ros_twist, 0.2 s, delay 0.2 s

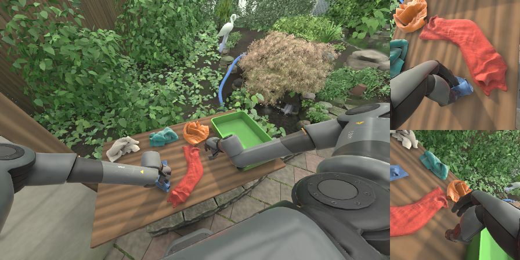R 469 -240 133, -1 0 -100, 100 9 -1, 45, tips 16 16 124, 26 77 125, 6 78 125, -15 78 121. L 426 46 48, -34 34 -88, -63 61 48, 4, tips 17 -39 122, 25 -59 124, 6 -59 124, -13 -55 121. Base. Camera 125 -27 746, 64 -23 -73, -33 -94 0

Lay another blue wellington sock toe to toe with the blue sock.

right_twist: {linear: {x: 0.000, y: 0.000, z: 0.000}, angular: {x: 0.00, y: 0.00, z: 0.00}}
right_gripper: {position: 0.045}
right_thumb: {thumb_x: 0.000, thumb_y: 0.000, thumb_z: 0.000}
right_index: {index_x: 0.000, index_y: 0.000, index_z: 0.000}
right_middle: {middle_x: 0.000, middle_y: 0.000, middle_z: 0.000}
right_ring: {ring_x: 0.000, ring_y: 0.000, ring_z: 0.000}
left_twist: {linear: {x: 0.039, y: -0.016, z: 0.004}, angular: {x: 0.24, y: 0.33, z: 0.46}}
left_gripper: {position: 0.000}
left_thumb: {thumb_x: 0.000, thumb_y: 0.000, thumb_z: 0.000}
left_index: {index_x: 0.000, index_y: 0.000, index_z: 0.000}
left_middle: {middle_x: 0.000, middle_y: 0.000, middle_z: 0.000}
left_ring: {ring_x: 0.000, ring_y: 0.000, ring_z: 0.000}
cmd_vel: {linear: {x: 0.000, y: 0.000}, angular: {z: 0.00}}
